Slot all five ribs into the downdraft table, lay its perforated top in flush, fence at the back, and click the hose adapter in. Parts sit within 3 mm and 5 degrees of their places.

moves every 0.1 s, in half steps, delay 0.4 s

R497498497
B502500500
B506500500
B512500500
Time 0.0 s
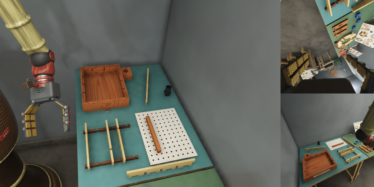C544 R429655353519561423594467497132e378516398

R501498498 B518500500
B523499500
B528499500
B533499499
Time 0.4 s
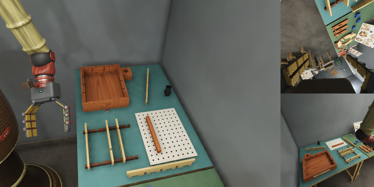C544 R432655352519560423594467497132e381516397

B537499499
B539499500
B541499500
B542499500
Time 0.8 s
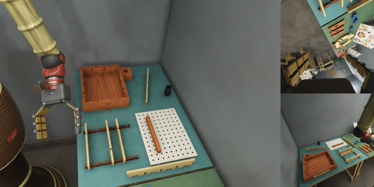C544 R442655350519560423594467497132e392516395

B543499499
B541500499
B539500500
B536499500
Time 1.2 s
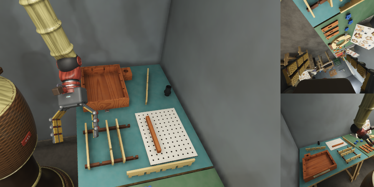C544 R461655347519560423594467497132e408516392

B533499500
B528499500
B522500500
B517500499
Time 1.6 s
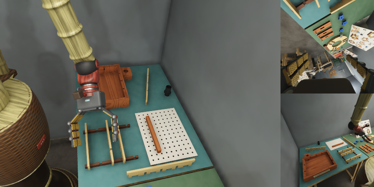C544 R476655344519560423594467497132e423516389

B511500499
hold
hold
hold
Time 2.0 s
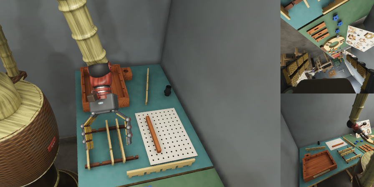C544 R484655342519561423594467497132e433516387

hold
hold
hold
hold
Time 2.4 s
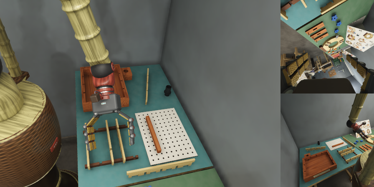C544 R484655342519560423594467497132e434516387

hold
hold
R504502521505506494460
R512510546513512487460
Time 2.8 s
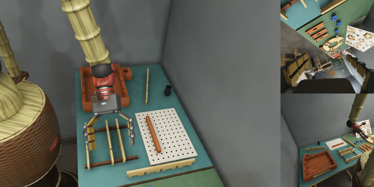C544 R485655342518560423594467497132e434516387

R521516573520520478460
R525520590528526471500
R526522595531532468500
R526520593532534469500
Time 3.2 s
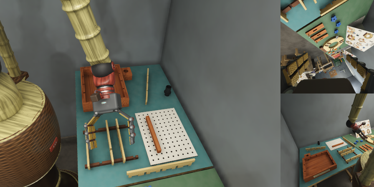C544 R486656346518563424593463492132e435516389

R524520586533534472500
R523518583534534474500
R521518579533536475460
R521516579533538475460
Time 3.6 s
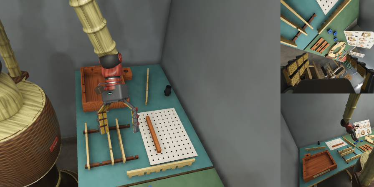C544 R491661365517572433578449465131e435518395

R521516576532540477460
R520514575532540479460
R519514572532542479460
R519514572531542481460
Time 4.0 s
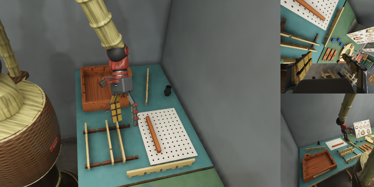C544 R496666384516584448552448432096e435518398

R518514571531544484460
R520514570533544485465
R519514569531544487500
R517514568530544488500
